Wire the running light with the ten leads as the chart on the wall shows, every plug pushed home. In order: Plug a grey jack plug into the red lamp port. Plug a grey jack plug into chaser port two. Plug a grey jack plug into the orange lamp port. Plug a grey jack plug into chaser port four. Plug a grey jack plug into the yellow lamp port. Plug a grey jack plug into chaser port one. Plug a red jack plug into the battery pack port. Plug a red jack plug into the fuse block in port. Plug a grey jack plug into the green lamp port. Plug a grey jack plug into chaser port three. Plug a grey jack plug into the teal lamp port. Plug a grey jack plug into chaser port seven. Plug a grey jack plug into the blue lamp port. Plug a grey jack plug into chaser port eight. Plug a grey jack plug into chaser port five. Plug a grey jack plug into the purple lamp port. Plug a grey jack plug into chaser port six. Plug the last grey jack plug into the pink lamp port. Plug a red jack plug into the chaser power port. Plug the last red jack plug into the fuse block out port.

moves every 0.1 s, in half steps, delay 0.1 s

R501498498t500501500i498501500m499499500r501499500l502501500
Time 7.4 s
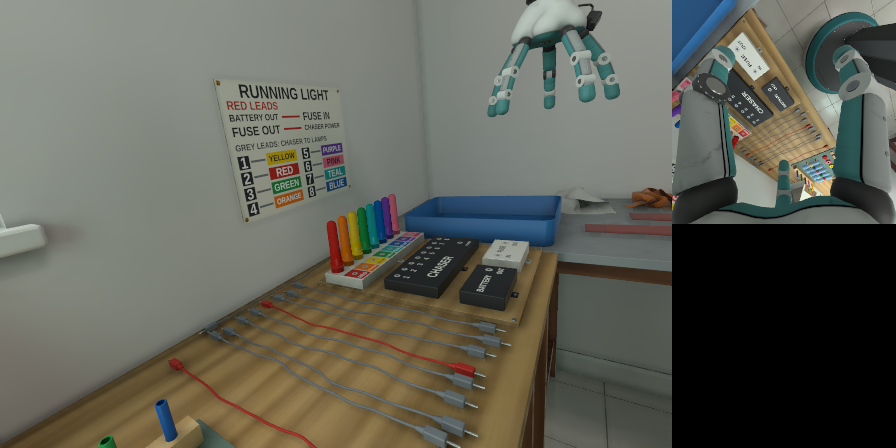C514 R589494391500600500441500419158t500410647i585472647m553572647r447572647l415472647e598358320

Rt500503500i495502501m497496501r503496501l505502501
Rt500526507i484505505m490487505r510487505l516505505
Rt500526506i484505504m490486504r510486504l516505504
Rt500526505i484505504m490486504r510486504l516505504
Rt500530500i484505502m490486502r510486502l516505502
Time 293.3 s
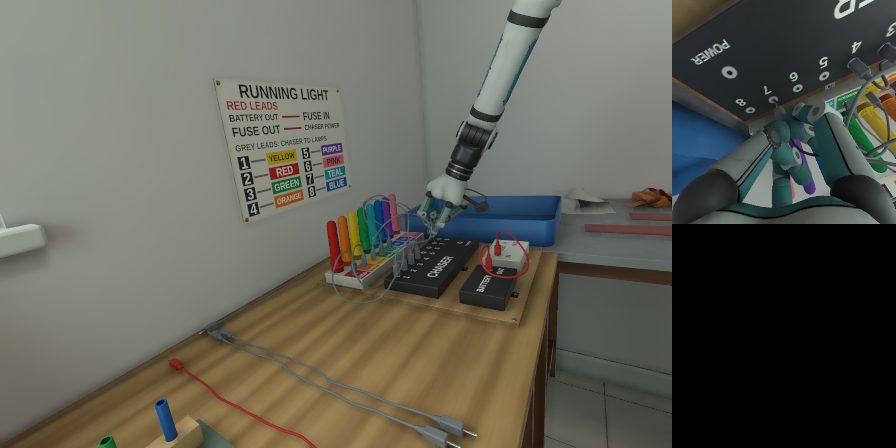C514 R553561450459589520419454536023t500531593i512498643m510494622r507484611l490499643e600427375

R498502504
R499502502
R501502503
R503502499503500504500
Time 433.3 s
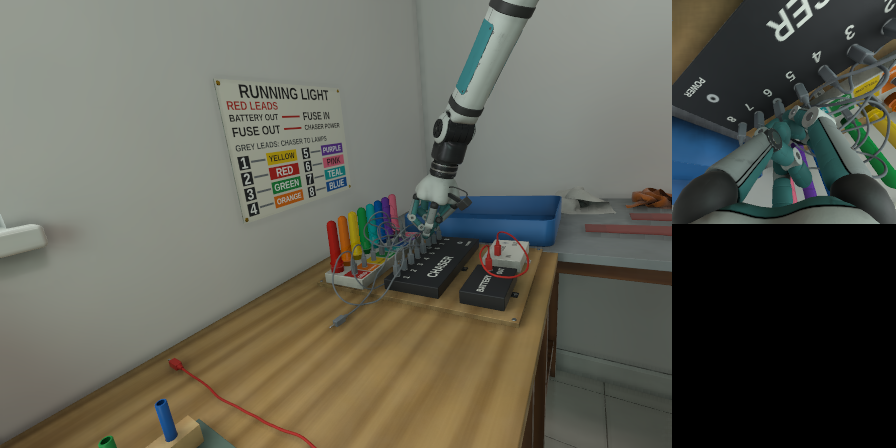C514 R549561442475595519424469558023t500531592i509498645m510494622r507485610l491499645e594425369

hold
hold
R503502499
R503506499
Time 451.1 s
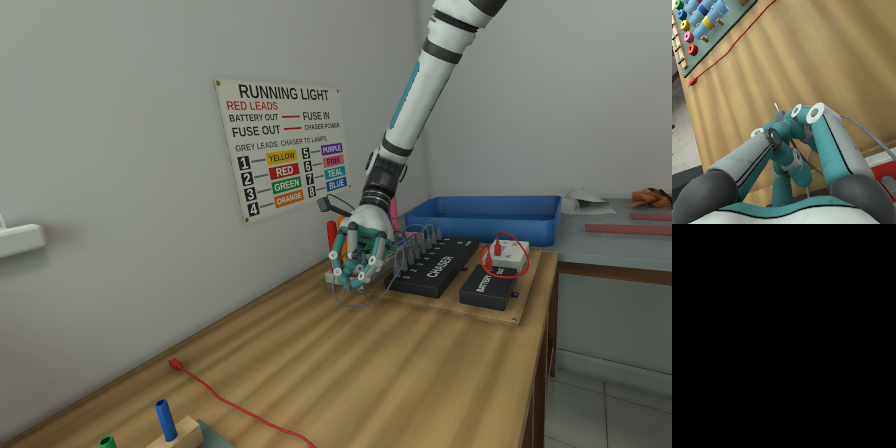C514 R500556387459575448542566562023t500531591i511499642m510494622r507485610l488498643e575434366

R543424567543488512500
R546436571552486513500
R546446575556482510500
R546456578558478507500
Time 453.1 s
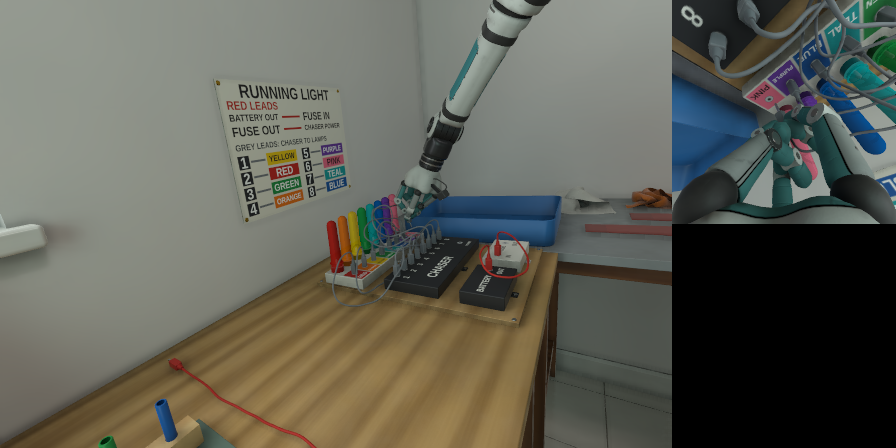C514 R544557472463589526430455556023t500531591i511499642m510494622r507485610l488498643e596437381

R501512503
hold
R499498497
hold
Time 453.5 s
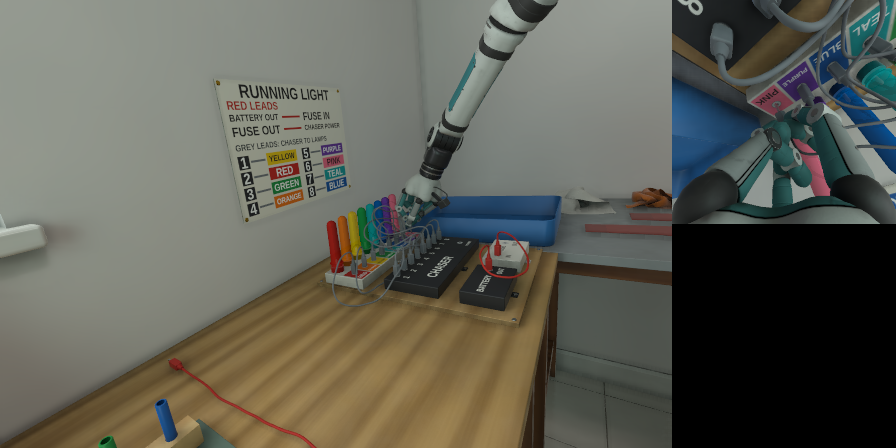C514 R545562474463589526429455554023t500531592i511499642m510494622r508485610l488498643e595441383

hold
hold
hold
R498498499503496499500
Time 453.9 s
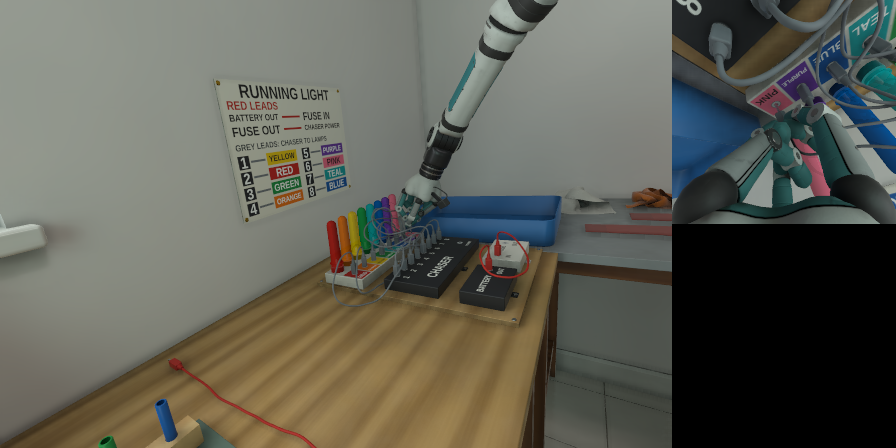C514 R545562474463589526429455555023t500531591i511499642m510494622r507485610l488498643e595441383

R495498502504490497500
R495500504
R497502505
R498502504
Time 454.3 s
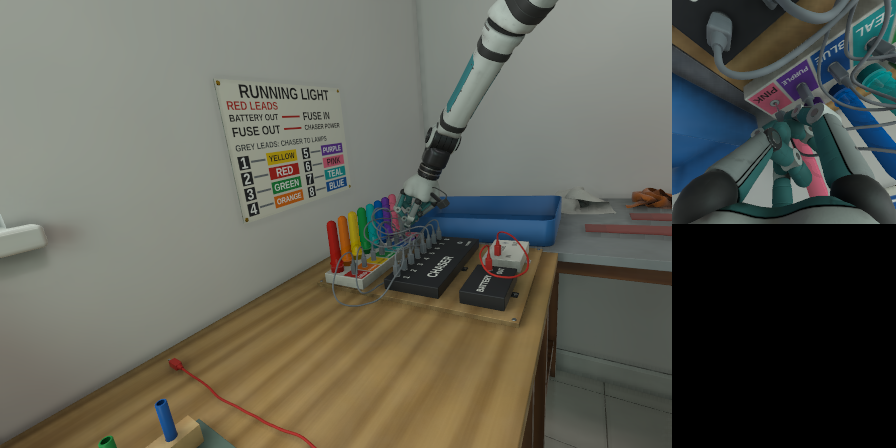C514 R544562475463589526426455551023t500531592i511499642m510494622r508485610l488498643e595442384

R499502502
R499502502
R499502502502500501500
R503502499503500504500
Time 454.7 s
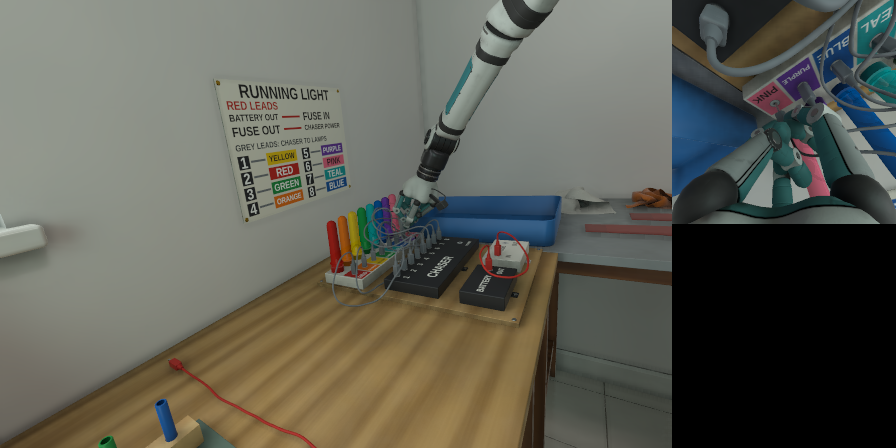C514 R543563475463589526426455551023t500531591i511499642m510494622r507485610l488498643e595443384

R506502494506500506500
R509502491507500508500
R510502490506500510500
R510504490505500507500
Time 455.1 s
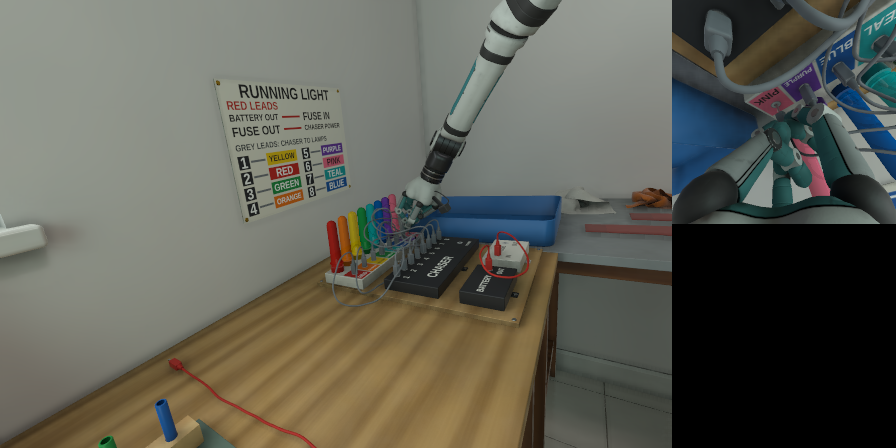C514 R544563475459586529429450549023t500531592i511499642m510494622r507485610l488498643e596442384

R509504491506500506500
hold
hold
hold
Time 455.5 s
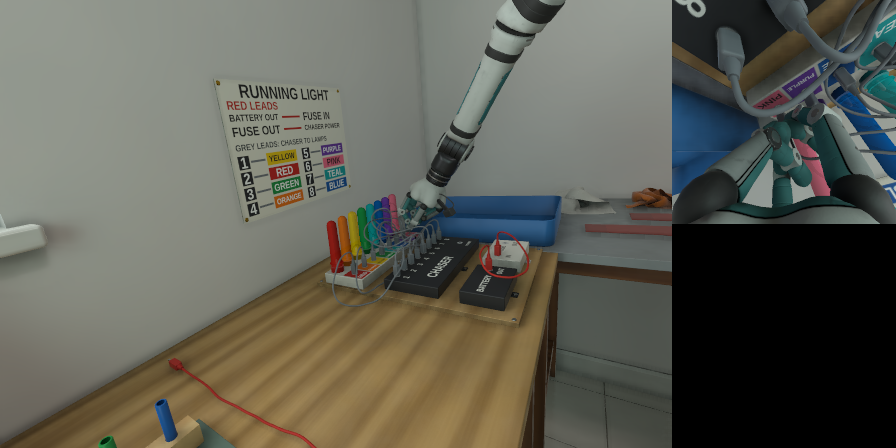C514 R545564474456584532431446547023t500531592i511500642m510494622r507485610l488499642e597440384

hold
R501504498
R502508496
R502510496
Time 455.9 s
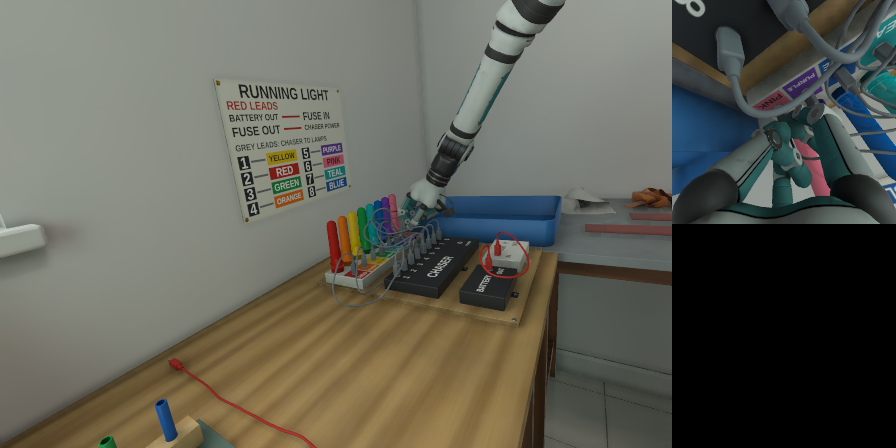C514 R545564474456584532431445547023t500531592i511500642m510494622r507485610l489499642e597441384

R504512497
R503512499
R502510496
hold
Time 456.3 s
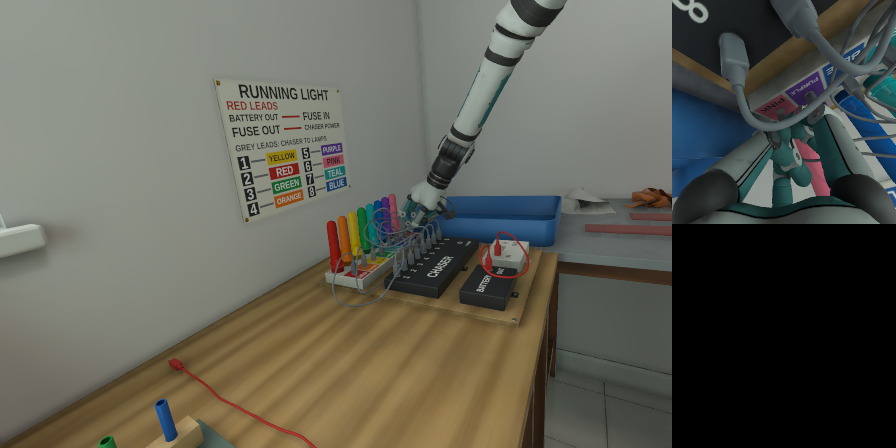C514 R546565474456584532431445547024t500531592i511501641m510494622r508485610l489500642e597442385

hold
hold
Ri506497500l494497500
Ri506496500
Ri506496500l494496500
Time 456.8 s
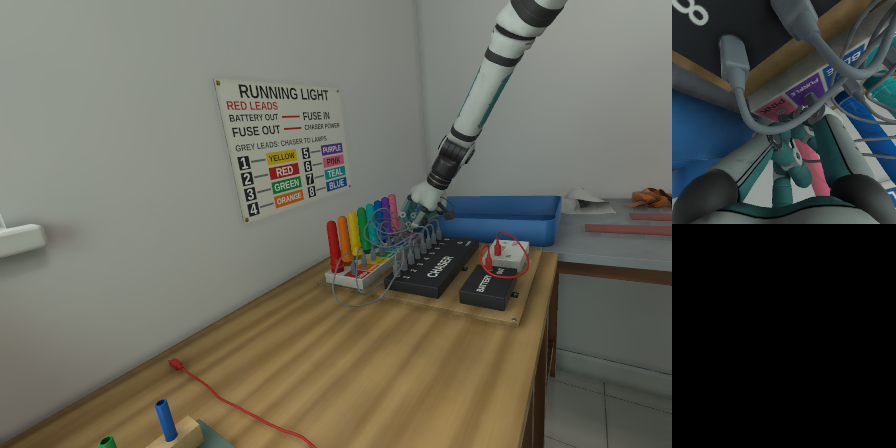C514 R546566474456584532431445547023t500531592i511501641m510494622r507485610l488500642e597442385

Ri506497500l494496500
Ri507496504l494496503
Ri503497504l498498504
Ri500498503l502499502
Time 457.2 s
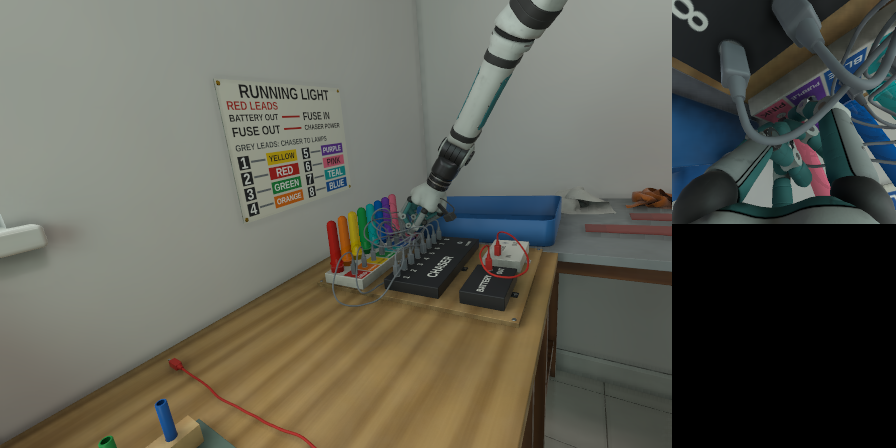C514 R546567473456584532431446547024t500531592i519496642m510494622r508485610l481495642e597442385

Ri499500502l504500502
Ri499500502l501500502
Rl499500502
Ri500498502
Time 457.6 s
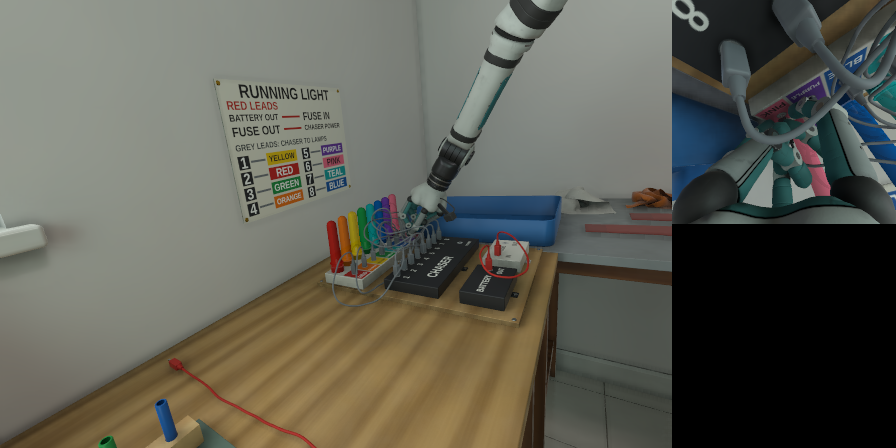C514 R546566473456584532431446547023t500531592i519495646m510494622r507485610l482494646e597442385

Ri501498502
R500498500498500499500i502497502
R497492501494504494500i503496501
R494486503489508487500i504495500
R491478504485510482500i503497499
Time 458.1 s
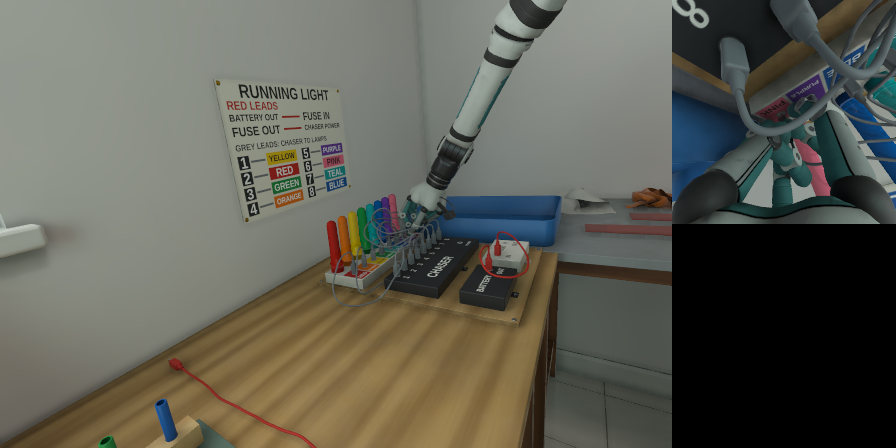C514 R545566474459586530430449550024t500531592i520492647m510494622r508485610l481494646e596442384

R491474504482510479500i500501499
R493476505484510480500i498503500
R497482505488508484500i497504500
R499488502493506492500i498502500
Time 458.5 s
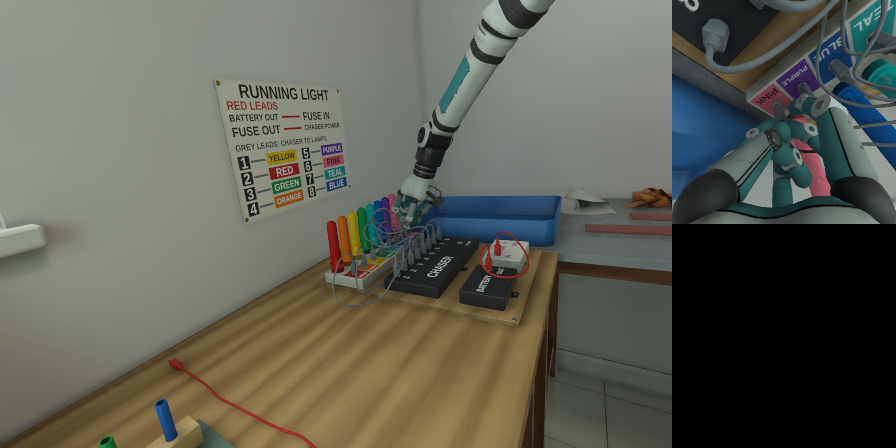C514 R544562475472593522428464559023t500531591i521492647m510494622r507485610l481494646e593443384

hold
hold
hold
Ri493502500l507502500
hold
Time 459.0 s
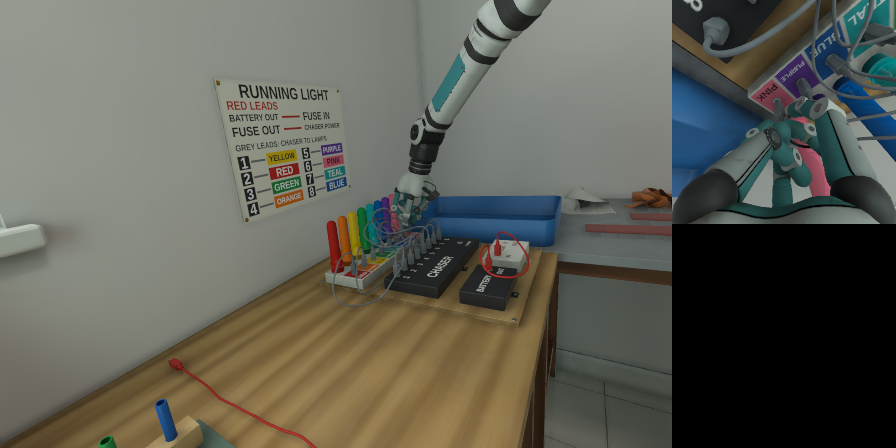C514 R544561475476595520428469562024t500531592i519494647m510494622r508485610l481494646e592444384

Ri493502499l507502499
Ri490503497l510503497
Ri490503496l510503496
Ri490503495l510503495
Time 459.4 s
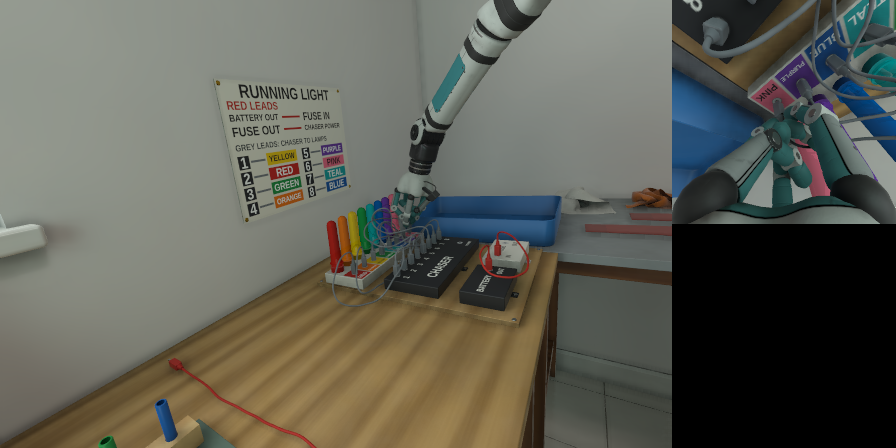C514 R544561475476595520428469562023t500531591i512496646m510494622r507485610l489497646e592444384

Ri488503494l512503494
Ri489502494l511502494
hold
Rl510500494
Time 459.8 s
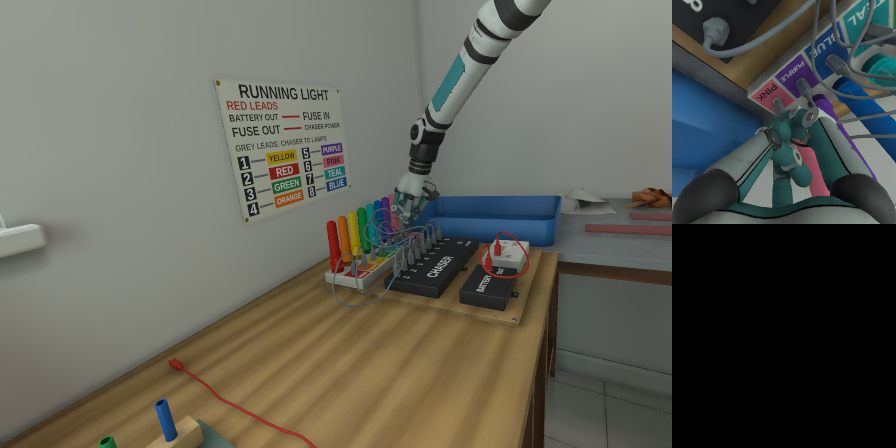C514 R544561475476595520428469562023t500531592i509499646m510494622r508485610l492499645e592444384

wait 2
R504502497
R505506496501500498500
R505510496
R505514496
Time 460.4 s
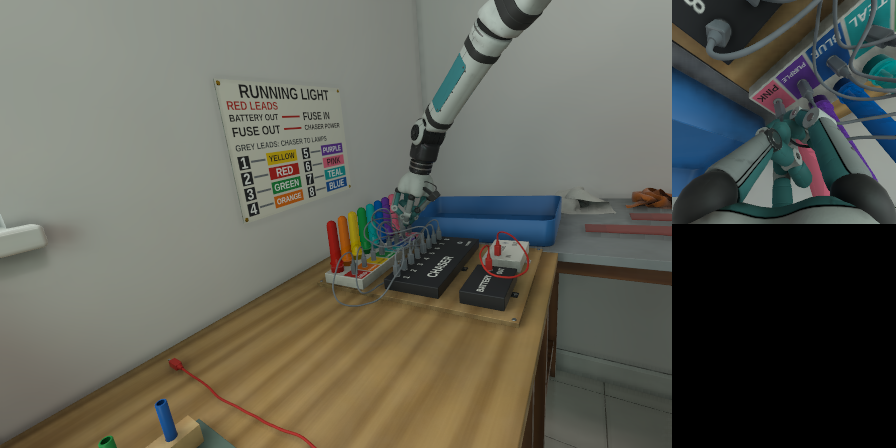C514 R544561475477595521428469562023t500531592i509500645m509494622r507485610l492500645e592444384

R505518496
R505520496
R506520494i489497495
R507522492l509496496
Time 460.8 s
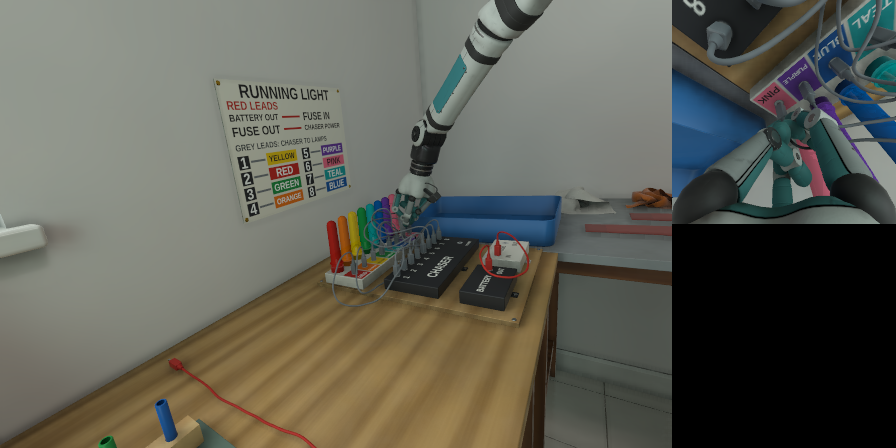C514 R545562475476595521428468562023t500531592i510503645m509494622r507485610l492502644e592444384

R507522492i489497495l510497496
R507516495l510497495
R508516493
hold
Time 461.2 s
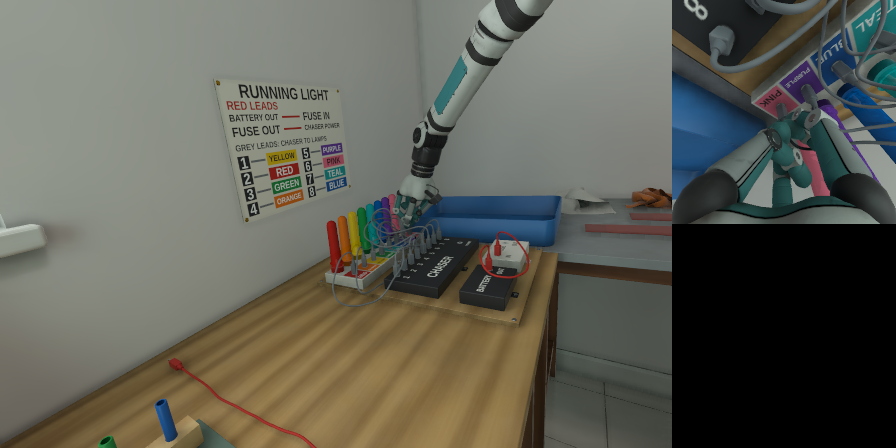C514 R545563474476595521428468562023t500531592i510503645m509494622r507485610l492503644e592444384

hold
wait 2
R504508493
R504502493
R506498494
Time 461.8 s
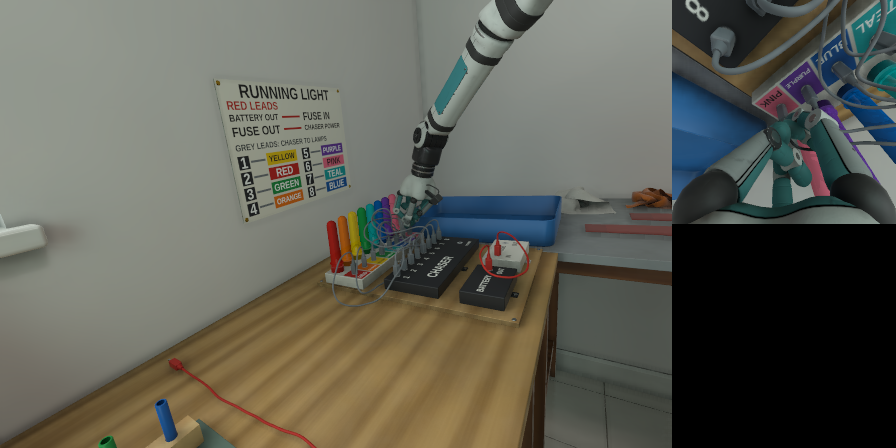C514 R545563474476595521428468562023t500531592i510504645m509494622r507485610l492503644e592444384

R506494494
hold
hold
Rl510498494
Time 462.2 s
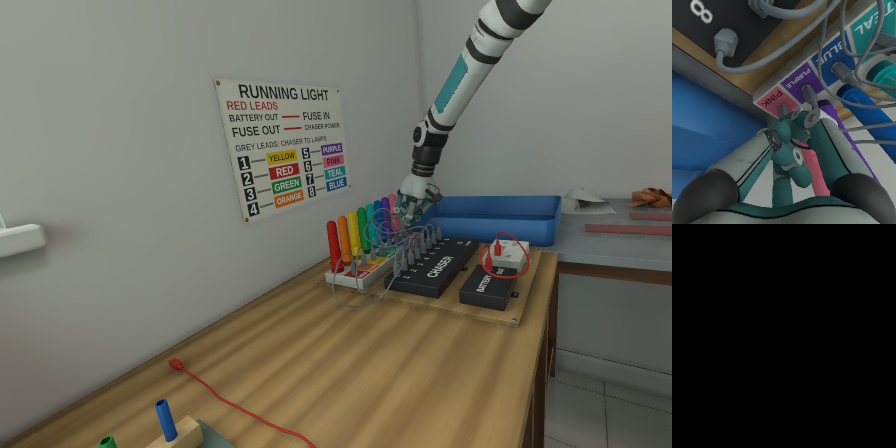C514 R546562474477595521428469562023t500531592i510502645m509494622r507485610l492502645e592443384

hold
Ri506498500l493498500
hold
Ri507498501
Ri506497500l494497500
Ri507495501l493495502
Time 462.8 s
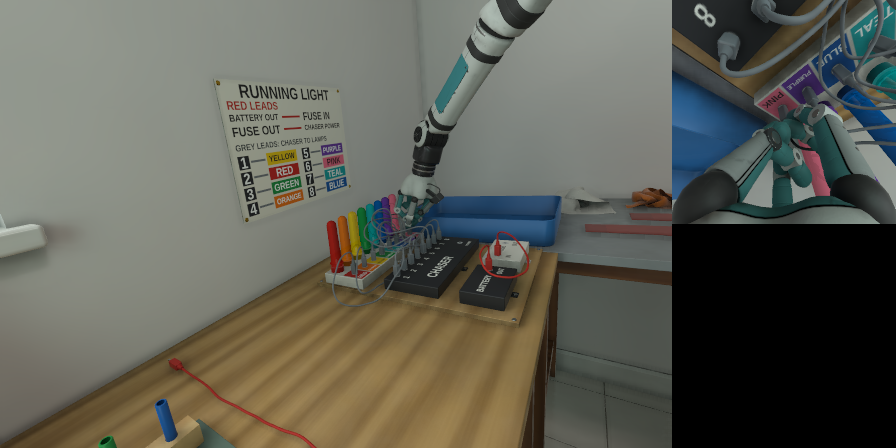C514 R546562474477595520428469562023t500531591i516500645m510494622r507485610l486500644e592443384

Ri504495501l495495502
hold
Ri500498501l499498501
hold
